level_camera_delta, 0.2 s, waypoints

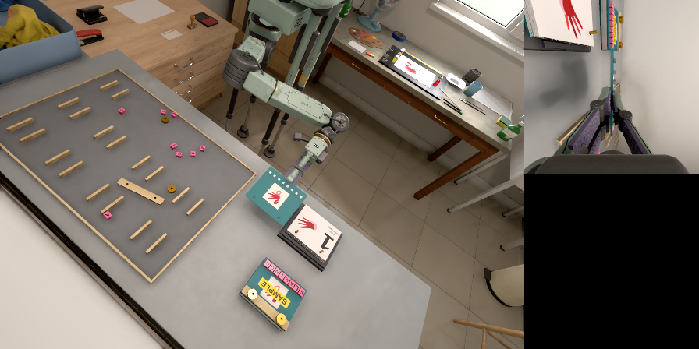R 266 642 445, -56 38 -74, -23 -93 -30, 3. Base. Camera 1554, 21 80 55, 97 -26 0

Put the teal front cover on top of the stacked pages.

R554501479497499502497
